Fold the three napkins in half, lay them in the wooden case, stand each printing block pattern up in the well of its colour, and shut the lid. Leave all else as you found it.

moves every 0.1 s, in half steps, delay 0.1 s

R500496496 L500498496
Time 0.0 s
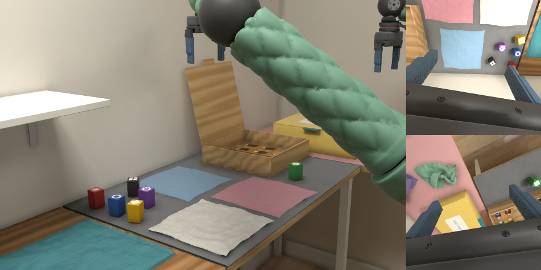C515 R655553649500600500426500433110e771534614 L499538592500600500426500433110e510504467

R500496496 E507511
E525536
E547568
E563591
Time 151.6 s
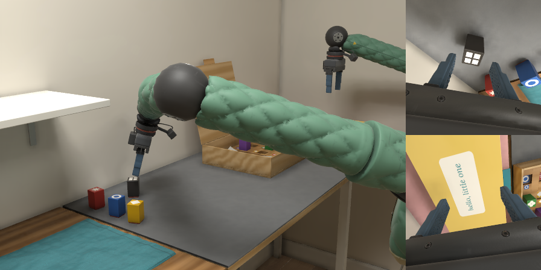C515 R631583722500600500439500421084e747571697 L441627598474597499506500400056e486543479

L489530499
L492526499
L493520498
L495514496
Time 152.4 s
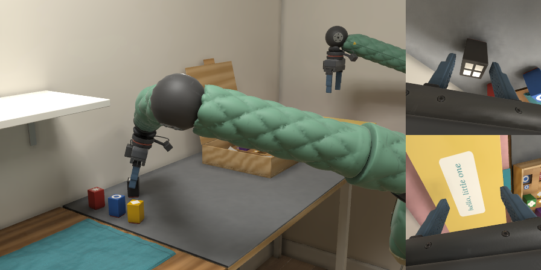C515 R631583722500600500439500421084e747571697 L439636598474597499506500400056e485547481

hold
hold
L500498497500500500471
hold
hold
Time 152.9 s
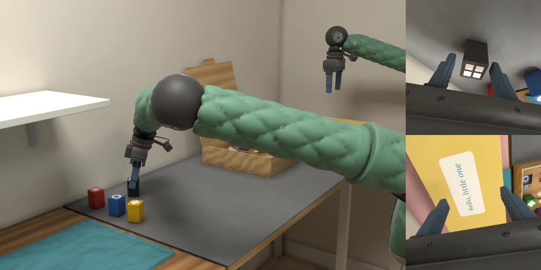C515 R631583722500600500439500421084e747571697 L439636598474597499506500400053e485547481

hold
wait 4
L500490497
L500484497
L500476497e503494513
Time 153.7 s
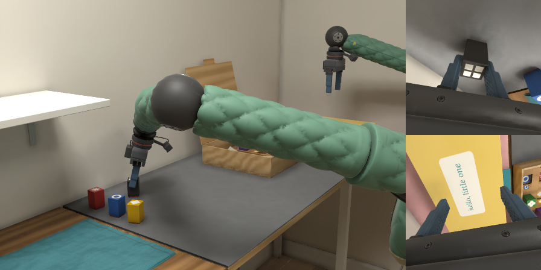C515 R631583722500600500439500421084e747571697 L439635598474597498506500400035e485547481

L501470494e504490512
L502466496
L500468497
L507470502500502500500
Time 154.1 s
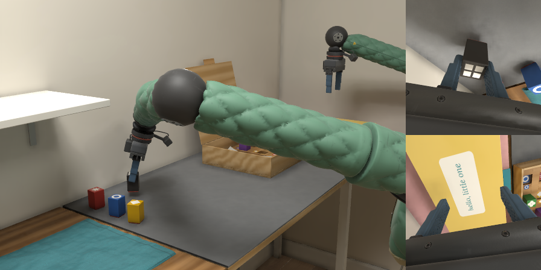C515 R631583722500600500439500421084e747571697 L439630598474597499506500400035e486544480

L516468511500506500500
L529466521500510500500
L538464529500512500500
L546464538500514500500
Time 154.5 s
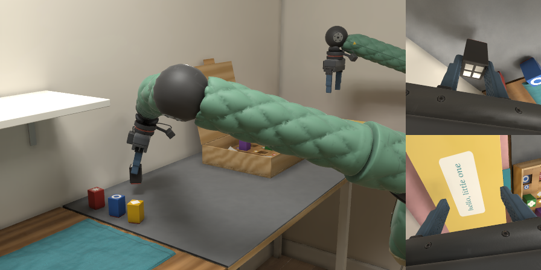C515 R631583722500600500439500421084e747571697 L442624601474597499502500400035e487542481

L553466543500516500500e506486541
L555472546500516500500e507486545
L554478547500516500500e507490548
L550484545502514499500e505496546
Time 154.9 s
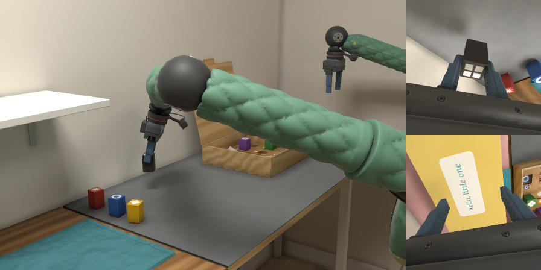C515 R631583722500600500439500421084e747571697 L452618610474597502491500400035e488538486

L548486546502512499500
L552486548500514500500
L556486553501514502500
L557488555501514502500
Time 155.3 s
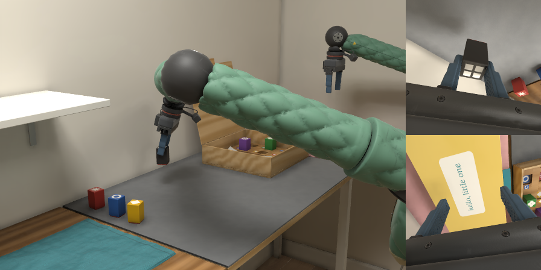C515 R631583722500600500439500421084e747571697 L464615622475597505479500402035e490535496

L557490557500514500500e510500566
L559490561502516499500e512500569
L561490564502516499500
L563490563500514500500
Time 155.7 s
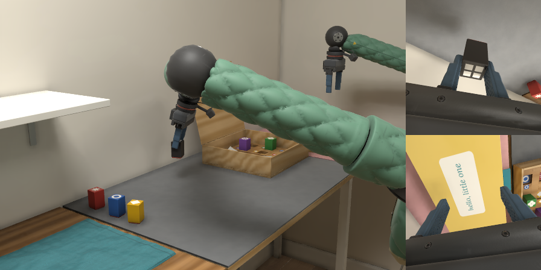C515 R631583722500600500439500421084e747571697 L475613633475597508470500404035e492534504

L561490564500514500500
L561492567500514500500e520506578
L561494567502514499500e522506579
L562492568503512500500
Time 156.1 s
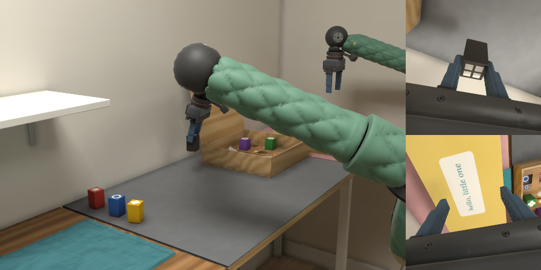C515 R631583722500600500439500421084e747571697 L488612647476597510461500408035e496534517

L560492568501512502500
L560494568500510500500
L557496567500508500500
L558498569502508499500e534516584
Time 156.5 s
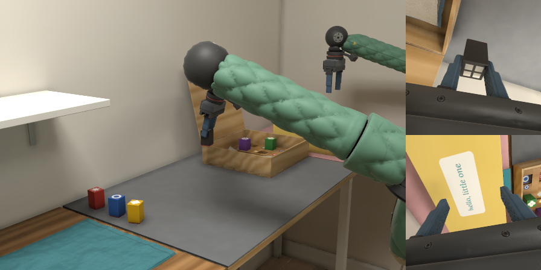C515 R631583722500600500439500421084e747571697 L500611662477597512453500412035e501534531

L558498572502508499500
L560498575501508502500
L564498580501508502500
L567500584501508502500
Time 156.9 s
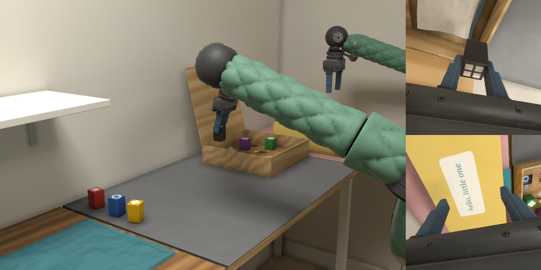C515 R631583722500600500439500421084e747571697 L513612678478597513448500415035e508535546

L566502583500506500500e559532596
L565502581502506499500e563530595
L562500578503506500500
L563502575501506502500
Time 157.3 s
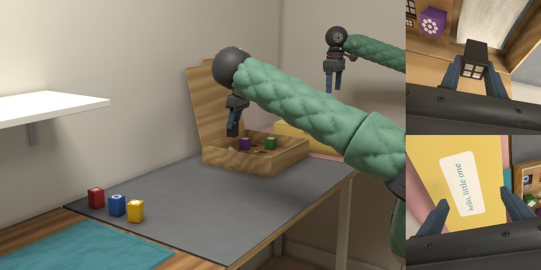C515 R631583723500600500439500421084e747571697 L526613696479597514444500417035e519539563

L558504569500506500500
L551504564
L544504554503502500500
L538506544503502500500
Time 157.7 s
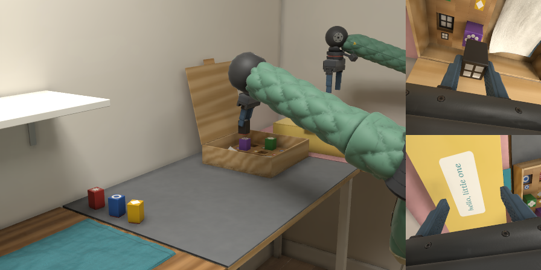C515 R631583723500600500439500421084e747571697 L538614712480597515441500419035e531544578

L531504534
L522508526500502500500
L519512521
L515518516
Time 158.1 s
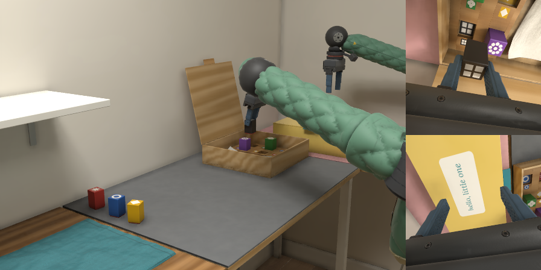C515 R631583722500600500439500421084e747571697 L545616720480597516440500420035e539549586

L514518512
L509518508
L507518502
L502518499
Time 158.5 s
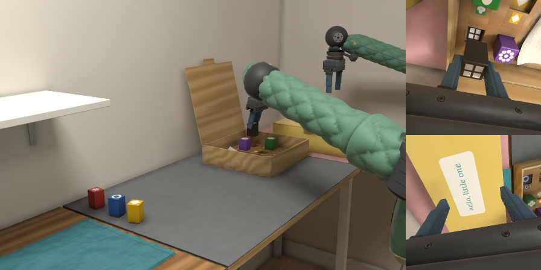C515 R631583723500600500439500421084e747571697 L548621724480597515440500420035e542552589

L500518497
L500518497
L502516496
L500514497
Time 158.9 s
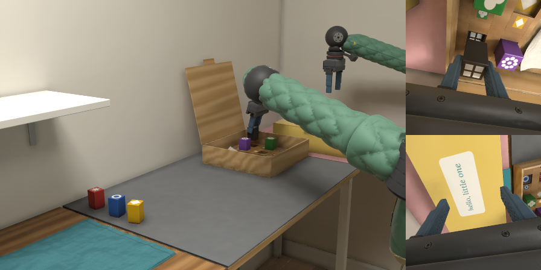C515 R631583722500600500439500421084e747571697 L548625724480597515440500420035e542555590

L500512497
L500510497
L500506497
hold
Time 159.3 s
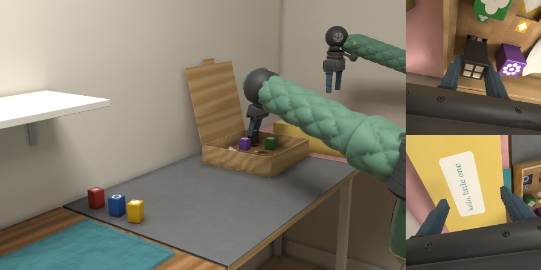C515 R631583722500600500439500421084e747571697 L548629724480597516440500420035e542557590

hold
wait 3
L501496494
hold
hold
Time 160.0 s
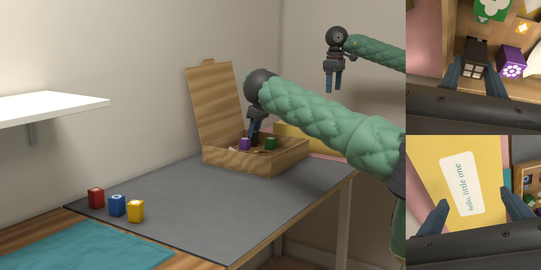C515 R631583722500600500439500421084e747571697 L548630724480597516440500420035e542557590

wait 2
L502498499
L502500499
L502502499
L500502497
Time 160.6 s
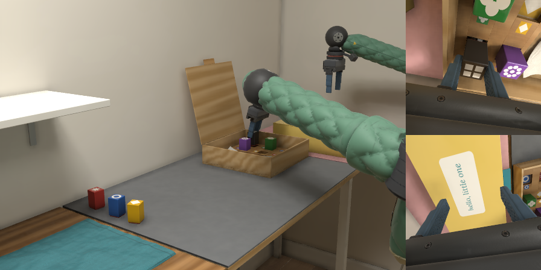C515 R631583722500600500439500421084e747571697 L549630724480597516440500420035e542557591

L502502496
L502504496
L500504497
L499506496
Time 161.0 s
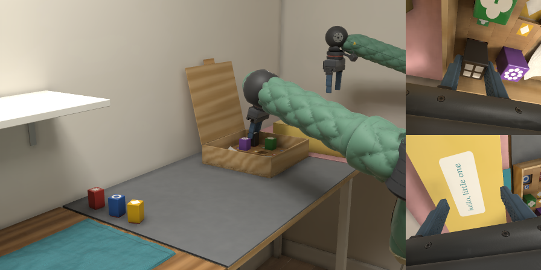C515 R631583722500600500439500421084e747571697 L549631725480597516440500420035e542558591

L500508497
L502506496
L502502496
Le518516517
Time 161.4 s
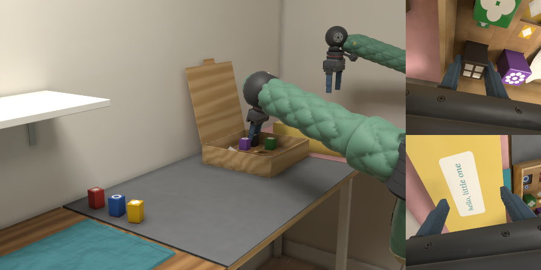C515 R631583723500600500439500421084e747571697 L549633725480597516440500420035e542559591

L500498497
hold
hold
L502496496500500500510
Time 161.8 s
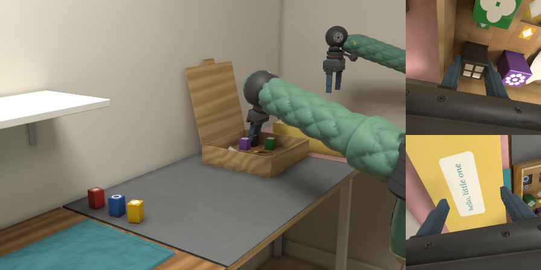C515 R631583722500600500439500421084e747571697 L549634725480597516440500420035e542558591

L502496496500500500504
hold
hold
hold
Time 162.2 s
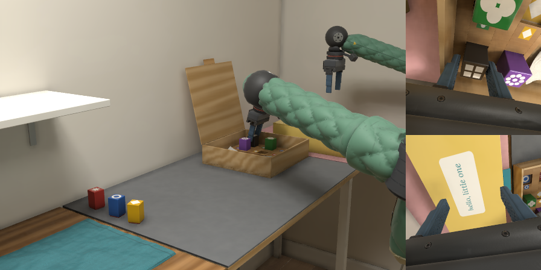C515 R631583722500600500439500421084e747571697 L549634724480597515440500420039e542558591

hold
L499492496
L499488496
L500484497
L502482496
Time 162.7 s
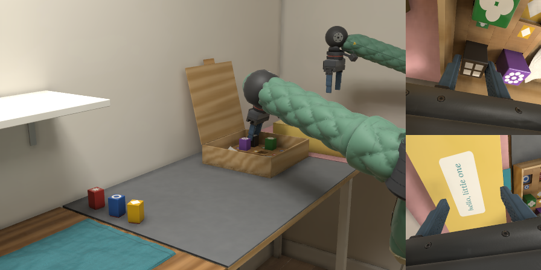C515 R631583722500600500439500421084e747571697 L549633724480597515440500420039e542558591

L502478496
L501478494
L502478496
L502476496
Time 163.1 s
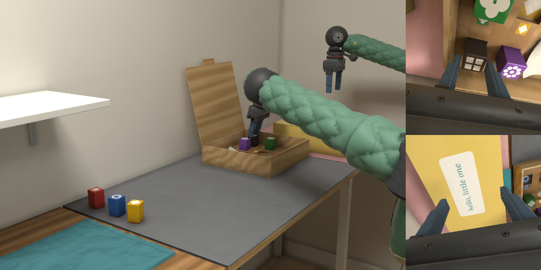C515 R631583722500600500439500421084e747571697 L549629724480597515440500420039e542556590

L502478496
L502478493
L501480492
L497482490500498500503
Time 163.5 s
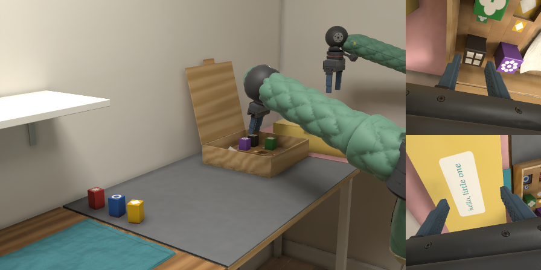C515 R631583722500600500439500421084e747571697 L549625724480597515440500420039e542554590

L495482486
L493482480
L489480476501500502500
L485480471
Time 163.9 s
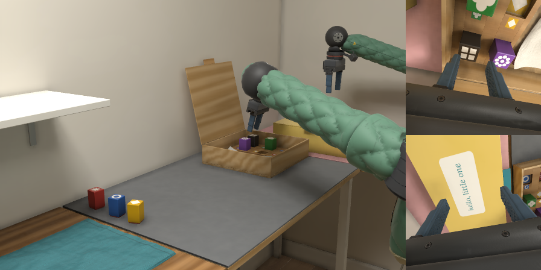C515 R631583722500600500439500421084e747571697 L548622720479597515440500420042e539550587

L483480468501498502500
L482482466500498500503
L478484464500498500500
L478484461500498500500
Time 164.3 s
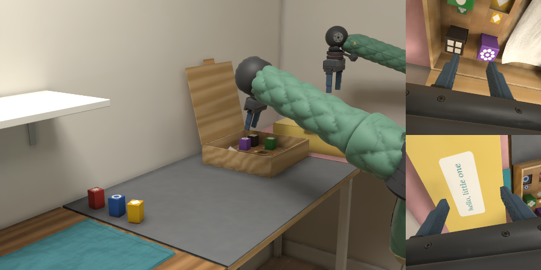C515 R631583722500600500439500421084e747571697 L544619715478596515441500419045e535547582

L477486460501496502500e483492481
L477488460501496502503e483492481
L474490457e479496479
L476492455500498500500
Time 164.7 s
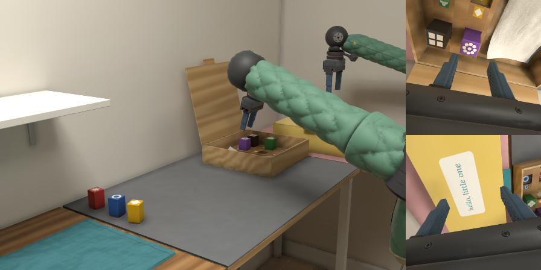C515 R631583722500600500439500421084e747571697 L539617707477596516443500418048e529542575

L475494454
L474496449500496500500
L470498445501496502500
L468496439501496502503
